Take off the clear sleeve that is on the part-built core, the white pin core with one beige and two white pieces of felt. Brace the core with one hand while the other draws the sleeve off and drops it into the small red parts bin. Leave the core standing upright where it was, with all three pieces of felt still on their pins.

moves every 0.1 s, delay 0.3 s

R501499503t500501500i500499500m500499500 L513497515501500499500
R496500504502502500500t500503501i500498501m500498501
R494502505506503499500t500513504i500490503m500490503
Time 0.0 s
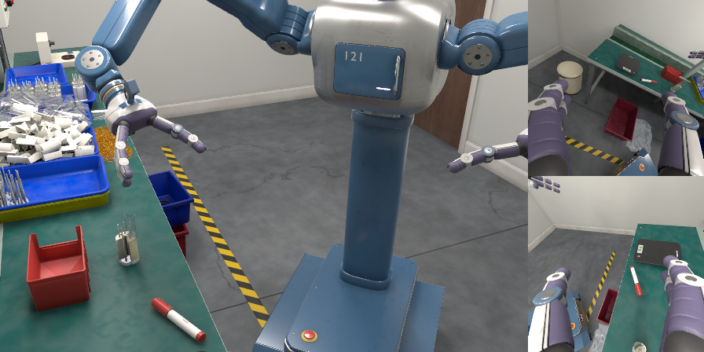C528 R457599459559550437425506435126t500425646i512574647m488574647e459525560 L587595420422545456441471575126t500575645i512426647m488426647e688546506

R491504506510504499500t500504500i500496500m500496500
R489507506513506499500t500503499i500496499m500496499 L512498515
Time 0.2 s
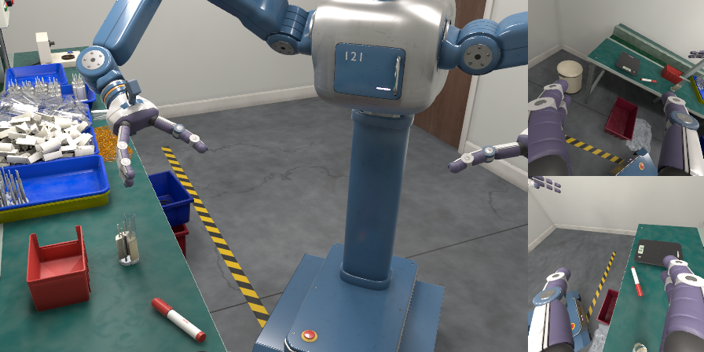C528 R457599459559550437424506435126t500426646i512573647m488573647e459525559 L587595420422546457441470575126t500575645i512426647m488426647e688546506

R487509507516508499500t500505497i500493498m500493498
R485512509519510499500t500508499i500491499m500491499
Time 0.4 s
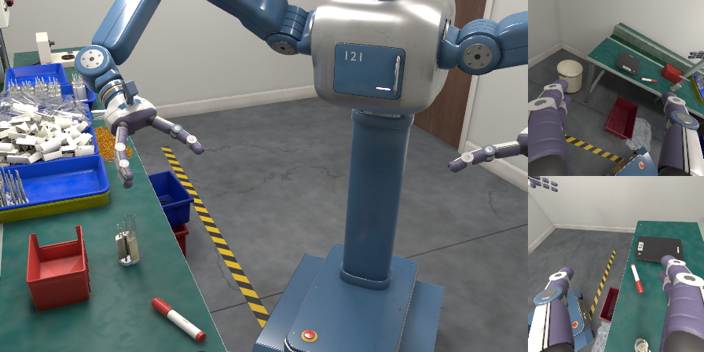C528 R455600460558553438423510437120t500432648i512569648m488569648e459525560 L587595420422546457441470575126t500575645i512426647m488426647e688546506

R484512510521512500500t500509499i500490499m500490499
R483513510522514501500t500508500i500495500m500495500
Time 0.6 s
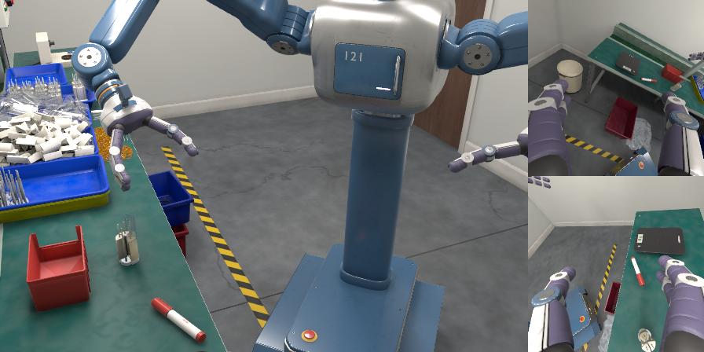C528 R453602460556558441420517442117t500432647i512567647m488567647e459525559 L587595420422546457441470575126t500575645i512426647m488426647e688546506

R483513511522515502500t500506500i500490500m500490500
R484513511522516502500t500506500i500494500m500494500
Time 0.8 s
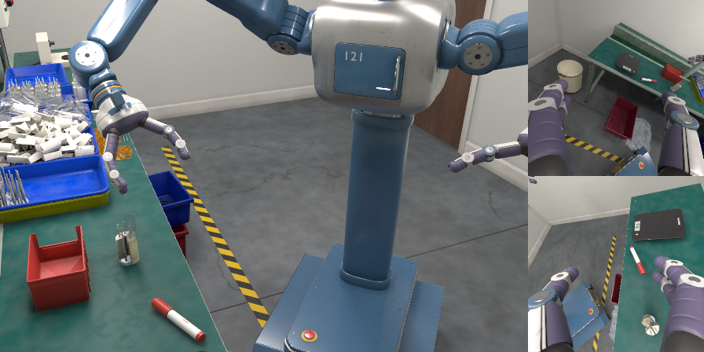C528 R450605462552566446417525450104t500439646i512560647m488560647e459525558 L587595420422546457441470575126t500575645i512426647m488426647e688546506

R485513511521517503500t500506500i500489500m500489500
R485514511520518504500t500507500i500495500m500495500
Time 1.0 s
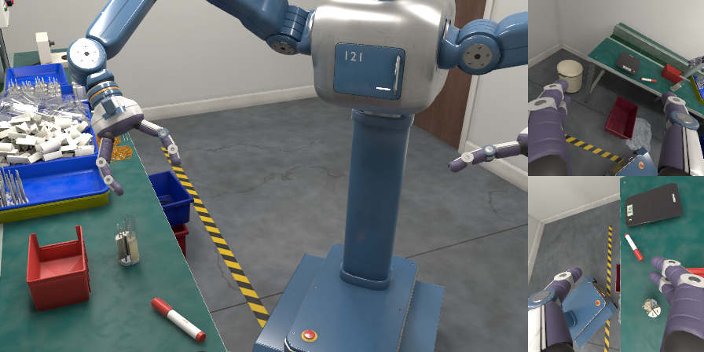C528 R446608464547574452412531463096t500443646i512556647m488556647e460525556 L587595420422546457441470575126t500575645i512426647m488426647e688546506

R486514512520518505500t500507500i500495500m500495500
R486513512519518506500t500507500i500495500m500495500
